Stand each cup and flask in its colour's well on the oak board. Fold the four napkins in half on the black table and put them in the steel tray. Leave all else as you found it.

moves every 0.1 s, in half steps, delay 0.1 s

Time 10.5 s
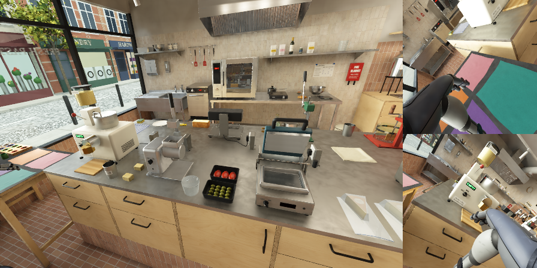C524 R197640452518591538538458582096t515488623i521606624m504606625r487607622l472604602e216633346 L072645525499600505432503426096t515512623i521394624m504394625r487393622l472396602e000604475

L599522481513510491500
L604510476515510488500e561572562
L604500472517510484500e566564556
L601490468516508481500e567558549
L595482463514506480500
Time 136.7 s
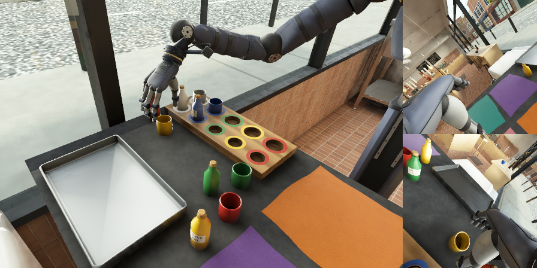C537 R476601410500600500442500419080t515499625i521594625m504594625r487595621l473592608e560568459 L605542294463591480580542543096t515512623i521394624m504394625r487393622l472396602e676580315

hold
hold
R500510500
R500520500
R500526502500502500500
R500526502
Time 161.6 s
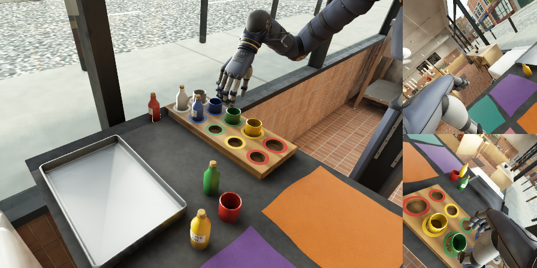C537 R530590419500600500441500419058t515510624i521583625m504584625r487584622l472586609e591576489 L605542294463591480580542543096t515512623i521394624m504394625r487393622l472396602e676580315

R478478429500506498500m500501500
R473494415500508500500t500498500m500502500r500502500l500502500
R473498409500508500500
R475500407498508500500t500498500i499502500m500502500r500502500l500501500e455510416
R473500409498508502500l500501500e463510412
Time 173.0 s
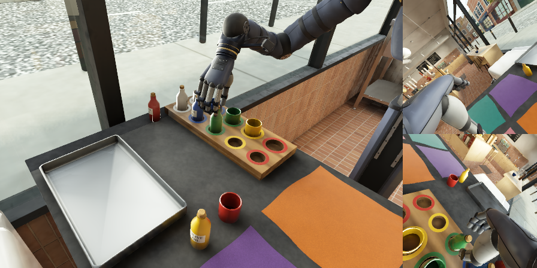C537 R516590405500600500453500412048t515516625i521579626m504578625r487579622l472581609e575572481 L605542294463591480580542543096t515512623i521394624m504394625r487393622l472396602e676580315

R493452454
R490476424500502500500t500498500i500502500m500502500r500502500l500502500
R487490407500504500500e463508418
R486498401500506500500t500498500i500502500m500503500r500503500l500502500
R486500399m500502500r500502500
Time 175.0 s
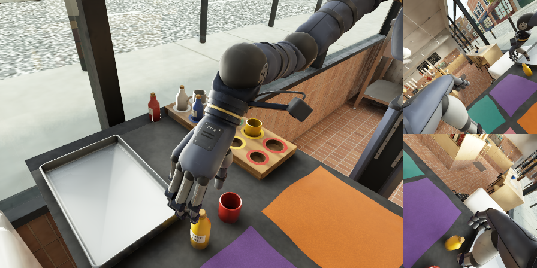C537 R504589318500600501441501419067t515506625i521588626m504588625r487589622l473587610e561553403 L605542294463591480580542543096t515512623i521394624m504394625r487393622l472396602e676580315

R500536500
R500524502
R500512500
hold
hold
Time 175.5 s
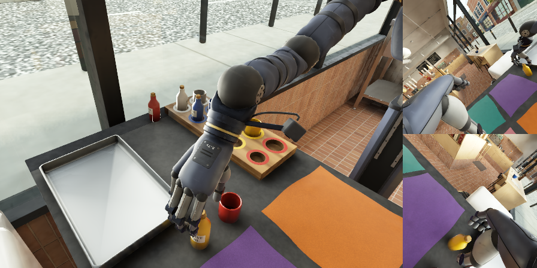C537 R504595318500600501441500419067t515506625i521588626m504588625r487589622l473587610e562554403 L605542294463591480580542543096t515512623i521394624m504394625r487393622l472396602e676580315

hold
R500508502
R498518502
R498524502
R500524500
R500524500498500500500
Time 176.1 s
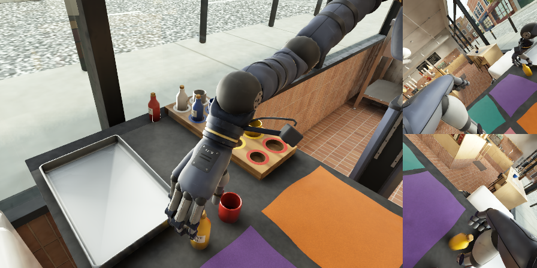C537 R504599318500600501441500419067t515506625i521588626m504588625r487589622l473587610e563555403 L605542294463591480580542543096t515512623i521394624m504394625r487393622l472396602e676580315

R500524500
R500526500
R500524500
R498522502
R498518502
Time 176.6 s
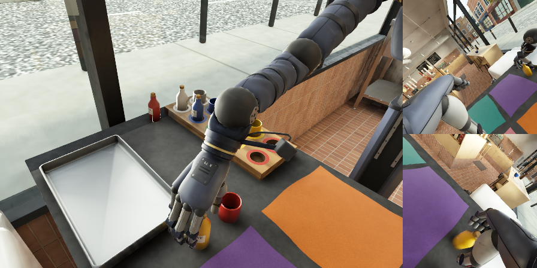C537 R504606318500600500441500419067t515506625i521588626m504588625r487589622l473587610e564556402 L605542294463591480580542543096t515512623i521394624m504394625r487393622l472396602e676580315

R500510500
hold
hold
Rt500503500i500497500m500496500r500496500l499500499
Rt500511500i500490500m500488500r500488500l499492499
Ri500490500m500488500r500488500l499493499
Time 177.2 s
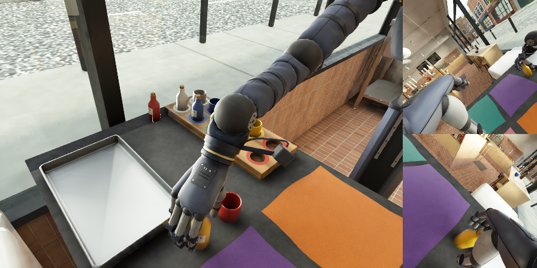C537 R504608318500600500441500419063t515507625i521586626m504586625r487586622l473585610e564556402 L605542294463591480580542543096t515512623i521394624m504394625r487393622l472396602e676580315

Rt500510500i500490500m500495500r500495500l500494498
Rt500503500m500496500r500496500
Rt500503500m500498500l500499500
Rt500502499i500497499
Rt500501500i500500499
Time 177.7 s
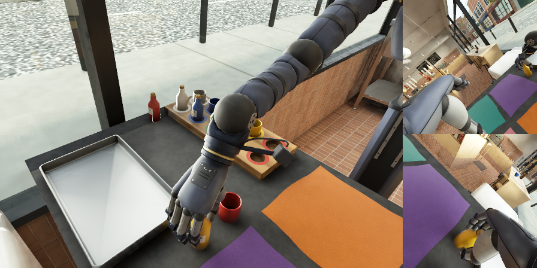C537 R503608318500600500441500419040t515519625i521573626m504575625r487575622l473577609e564556402 L605542294463591480580542543096t515512623i521394624m504394625r487393622l472396602e676580315

Rt500503500i500498500m500497500r500498500l500497500
Rt500504500i500498500m500499500
Rt500502500i500499500m500498500r500498500
hold
Rt500502500i500498500m500496500r500497500l500497500
Rt500504499m500499500
Rt501508498i500496499m500499499r500495500l500495500
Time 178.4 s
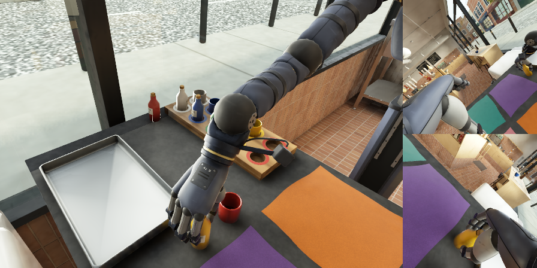C537 R503608318500600500441500419034t515522624i521571625m504571626r487570622l473572609e564556402 L605542294463591480580542543096t515512623i521394624m504394625r487393622l472396602e676580315

Rt501512498i499495499m500498499
Rt501510498
Ri499494499m500496499
Rt500509498i500493499r500499500l500499500
hold
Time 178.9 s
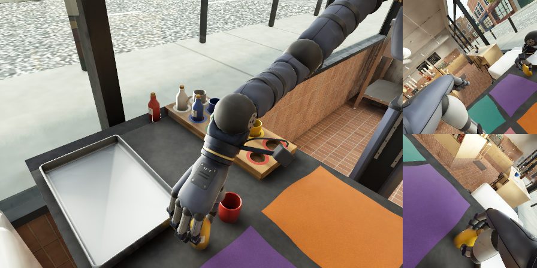C537 R503608318500600500441500419032t515525624i521571625m503572625r487567622l473569609e564556402 L605542294463591480580542543096t515512623i521394624m504394625r487393622l472396602e676580315

hold
R500490500
R500480500
R498468500
R500458500
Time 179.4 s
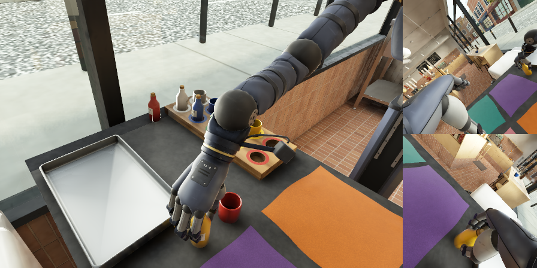C537 R503604318500600500441500419032t515524624i521571625m503572625r487566622l473568609e564556403 L605542294463591480580542543096t515512623i521394624m504394625r487393622l472396602e676580315

R500446500
R502436504500500498500
R505432516
R512440531500498500500
R521466559500496500500
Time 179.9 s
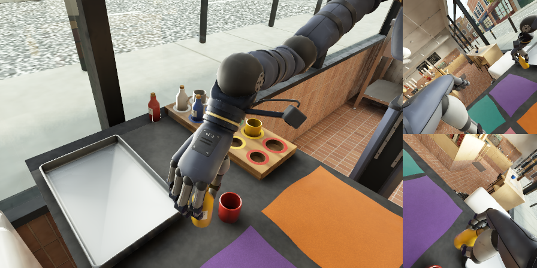C537 R505588321500600499442499419032t515524624i521571625m503572625r487566622l473568609e561556407 L605542294463591480580542543096t515512623i521394624m504394625r487393622l472396602e676580315

R529488585500496500500
R533502594500496498500
R536504596502494498500
R536504596502494498500
R535504594502494498500
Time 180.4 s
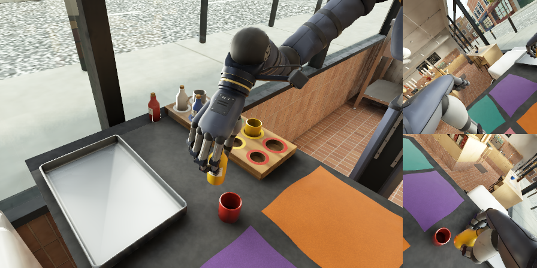C537 R513587346500600499445499416032t515524624i521571625m503572625r487566622l473568609e562570431 L605542294463591480580542543096t515512623i521394624m504394625r487393622l472396602e676580315

R535504594500494498500
R534504596500494498500
R534504596502494498500
R536504596
R533504592500496500500
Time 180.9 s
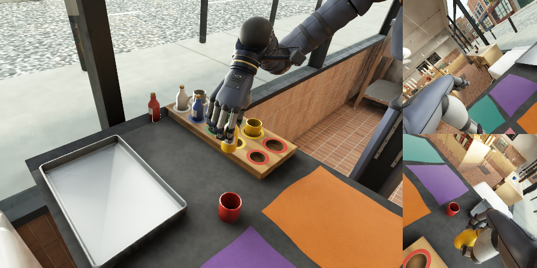C537 R523588372500600500449500414032t515524624i521571625m503572625r487566622l473568609e568575456 L605542294463591480580542543096t515512623i521394624m504394625r487393622l472396602e676580315

R531504586500494500500
R526508573502494498500
R521516555
R512530533
R505538516
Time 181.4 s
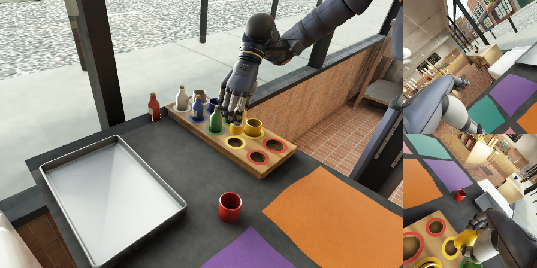C537 R529592390500600500452500412032t515524624i521571625m503572625r487566622l473568609e576576475 L605542294463591480580542543096t515512623i521394624m504394625r487393622l472396602e676580315

R502534506
R502524502
R500512500
R500504500
hold
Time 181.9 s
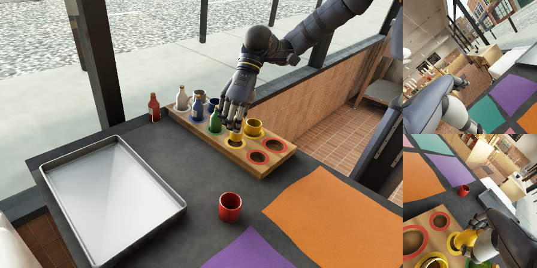C537 R529598391501600500452501412032t515524624i521571625m503572625r487566622l473568609e578577476 L605542294463591480580542543096t515512623i521394624m504394625r487393622l472396602e676580315

hold
R500504500
R502508502
R502512502
R500514500
R500514500
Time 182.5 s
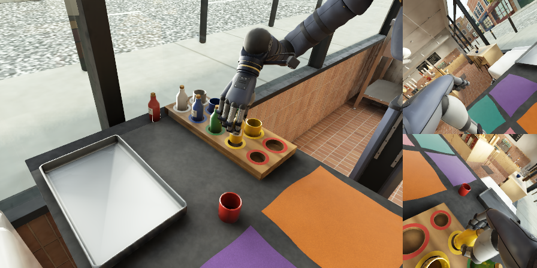C537 R529601391501600500452501412032t515524624i521571625m503572625r487566622l473568609e579577476 L605542294463591480580542543096t515512623i521394624m504394625r487393622l472396602e676580315

R500514500
R500514500
R502514500
R502514500
R500512500
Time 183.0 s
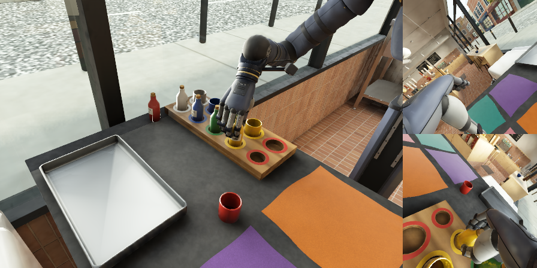C537 R530605391501600500452501412032t515524624i521571625m503572625r487566622l473568609e581578477 L605542294463591480580542543096t515512623i521394624m504394625r487393622l472396602e676580315

R500506500
R500502500
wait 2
Rt500505499i500497499m500498500
Rt500501500i500501500m500500501
Rt500499500i500502500m500502500r500502500l500502500
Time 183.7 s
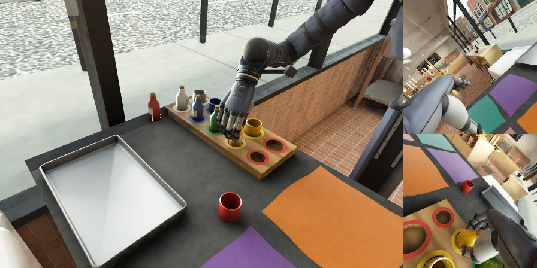C537 R530605391501600500452501412034t515523624i521572625m503572626r487566622l473569609e581578477 L605542294463591480580542543096t515512623i521394624m504394625r487393622l472396602e676580315

Rt500498500i500503500m500503500r500503500l500503500
Rt500496500i500504500m500504499r500505500l500505500
Rt500493500i500506500m500505500r500510500l500510500
Rr500510500l500509500
Rl500506500
hold
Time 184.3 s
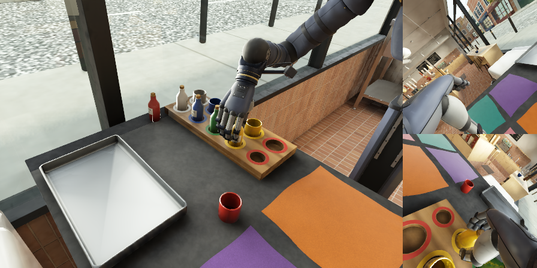C537 R530606391501600500452501412047t514516624i521578625m503578625r487578622l473580609e581578477 L605542294463591480580542543096t515512623i521394624m504394625r487393622l472396602e676580315

hold
R500500500
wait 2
R500490500
R500478500
R500472500
R502468500
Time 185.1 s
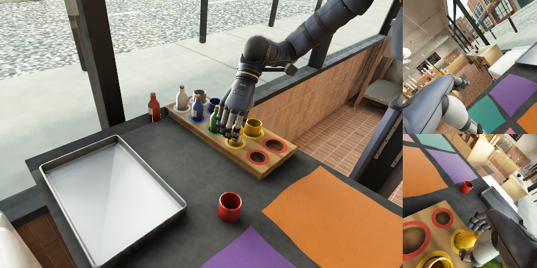C537 R529603391500600500452500412048t514515624i521578625m503578625r487579622l473581609e580577477 L605542294463591480580542543096t515512623i521394624m504394625r487393622l472396602e676580315

R500460500
R500452500m501501500l500501500
R500444492
R497440478t501496500i500504500m500504500r500503500l500504500
R491458448500498500500
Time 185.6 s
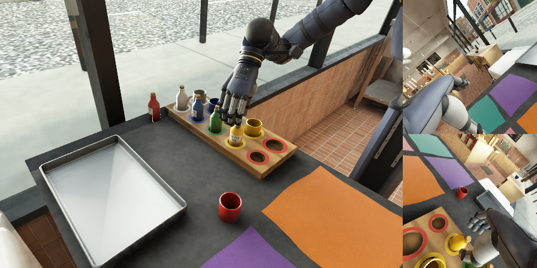C537 R529590389500600500452500412049t515515624i521579625m504579625r487579622l472582609e573574473 L605542294463591480580542543096t515512623i521394624m504394625r487393622l472396602e676580315

R485480421m500503500r500504500l500503500
R483494407t500496500i500504500m500504500r500504500l500502500
R484498403r500504500l500503500
R484498403t500494500i500506500m500506500r500505500l501502500
R485498405498500502500t500497500i500503500m500503500r500503500l500503500e489496408
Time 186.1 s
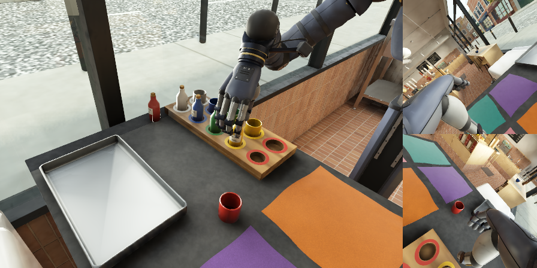C537 R526585367501600501453501412061t515509624i521585625m504585625r487586622l472588609e564573450 L605542294463591480580542544096t515512623i521394624m504394625r487393622l472396602e676580315

R485500405t500494500i500506500m500506500r500506500l500503499
R485502405t500497500i500503500m500503500r500503500l500504499
R485502413t500494500i500505500m500506500r500506500l500505498
R486504425t500496500m500503500r500503500
R491514446t500496500i500504500m500504500r500504500l500505498
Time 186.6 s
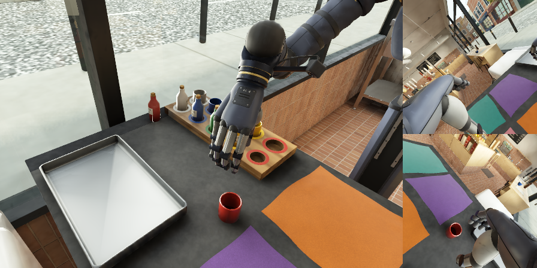C537 R521585341500600501453501412076t515502624i521592625m504593625r487593622l473593608e562569427 L605542294463591480580542543096t515512623i521394624m504394625r487393622l472396602e676580315

R494526464
R497538480
R498542494
R500544500
R500542500
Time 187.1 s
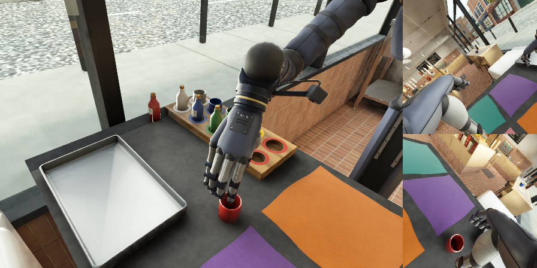C537 R520594334500600500453500412081t515499624i521595625m504595625r487596622l473597606e565570424 L605542294463591480580542543096t515512623i521394624m504394625r487393622l472396602e676580315

R500534500
R500524500
hold
hold
R500500502
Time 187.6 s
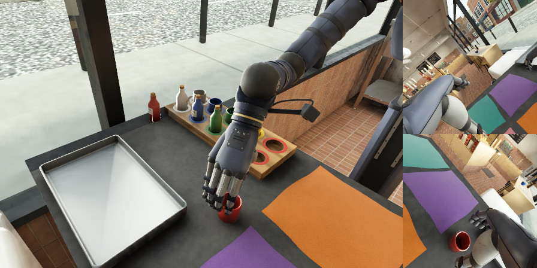C537 R520601334500600500453500412081t515499624i521595625m504595625r487596622l473597606e566571424 L605542294463591480580542543096t515512623i521394624m504394625r487393622l472396602e676580315

hold
R500502500
R500508500
R500518500
R500524500
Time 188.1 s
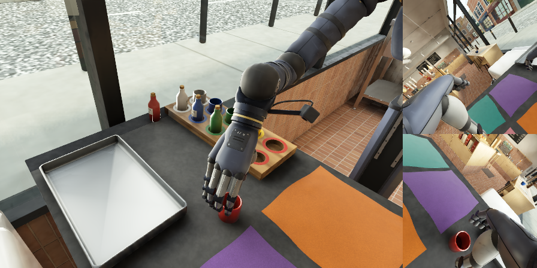C537 R520602334500600500453500412081t515499624i521595625m504595625r487596622l473597606e567572425 L605542294463591480580542543096t515512623i521394624m504394625r487393622l472396602e676580315

R500526500
R500528502
R500528502
R500524500
R500520500
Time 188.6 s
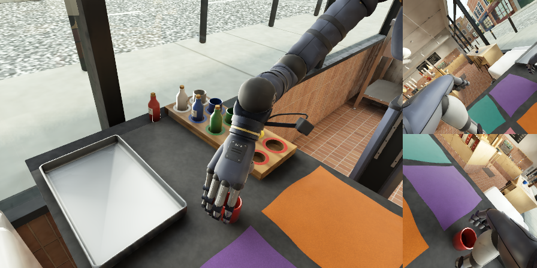C537 R520610334500600500453500412081t515499624i521595625m504595625r487596622l473597606e568574425 L605542294463591480580542543096t515512623i521394624m504394625r487393622l472396602e676580315

hold
R500502500
Rt500505500i500496500m500496500r500497500l500497501
Rt500512500i500488500m500488500r500489500l500489503
Rt500512500i500488500m500488500r500489500l500491502
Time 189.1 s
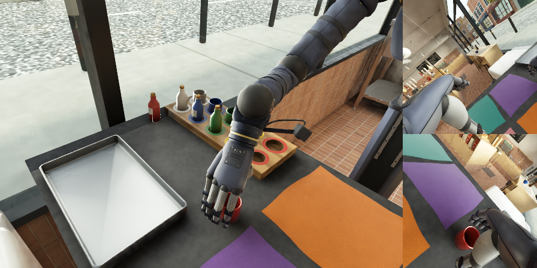C537 R520612334500600500453500412076t515502624i521593625m504593625r487594622l473594607e569574425 L605542294463591480580542543096t515512623i521394624m504394625r487393622l472396602e676580315

Rt500506500i500494500m500493500r500493500l500493501
Rt500505500i500498500m500499500r500494500l500495500
Rt500502500i500497500m500497500r500497500
Rt500499500i500499500m500499500r500496500
Rt500504500i500497500m500497500
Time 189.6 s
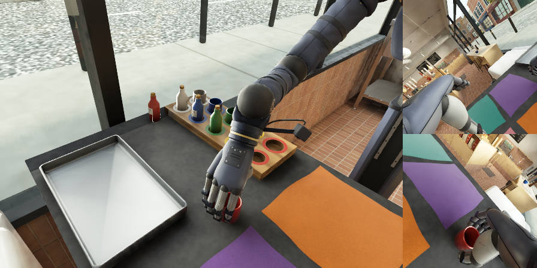C537 R520612334500600500453500412055t515512624i521582625m504582625r487582622l473582609e569574425 L605542294463591480580542543096t515512623i521394624m504394625r487393622l472396602e676580315

Rt500502500
Rt500504500
Ri500497500m500497500r500498500l500497500
Rt500503500i500498500m500499500
Rt500507499i500496499m500498499
Rt500501500i500499500m500499500
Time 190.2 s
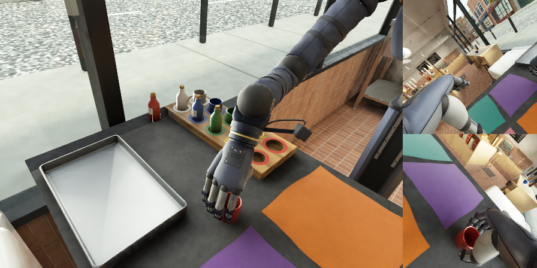C537 R520612334500600500453500412047t515517624i521578625m504579625r487578622l473580609e569574425 L605542294463591480580542543096t515512623i521394624m504394625r487393622l472396602e676580315

Rt500505500i500497500m500498500r500494500l500495500
Rt500508499i499495500m500497500
Rt501510498i499494499m500496499
Rt501510498i500493499m500495499r500497500l500497500
hold
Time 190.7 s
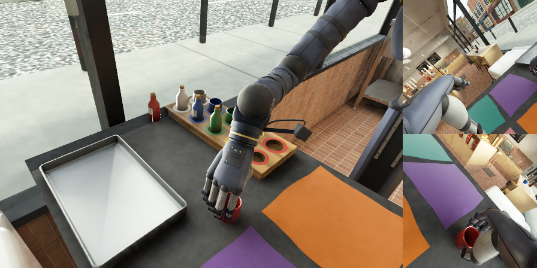C537 R520612334500600500453500412042t515520624i521576625m504577625r487572622l473575609e569574425 L605542294463591480580542543096t515512623i521394624m504394625r487393622l472396602e676580315

hold
R500492500
R500482500t500510498
R500472500
R500466502
